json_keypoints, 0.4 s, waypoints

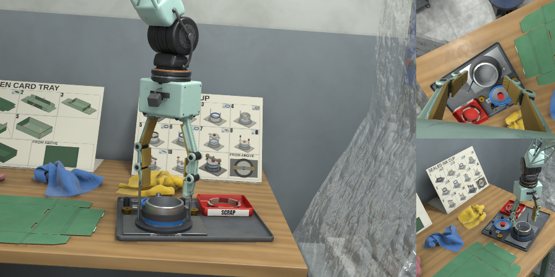R 651 -532 115, 1 -1 -100, 52 85 0, 111. Camera -554 -596 451, 98 -2 -18, -1 -100 7
{"arm": {"points": [649.5, -531.4, 234.5, 616.6, -588.0, 114.5, 685.2, -476.5, 114.5]}}

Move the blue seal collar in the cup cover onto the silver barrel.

{"arm": {"points": [703.4, -524.5, 289.3, 670.0, -580.5, 169.2, 738.4, -469.0, 169.5]}}
